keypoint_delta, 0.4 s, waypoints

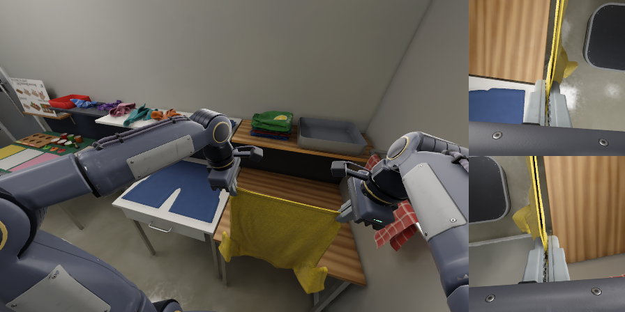R 272 373 259, -11 97 21, 32 -16 93, 3. L -2 373 345, 22 97 11, -27 17 -95, 3. Base. Head 17 36. Camera 1623, 0 58 81, 100 0 0

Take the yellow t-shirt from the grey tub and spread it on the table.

R502607505490500469487507462 L502607506487500460491507469 B500500500
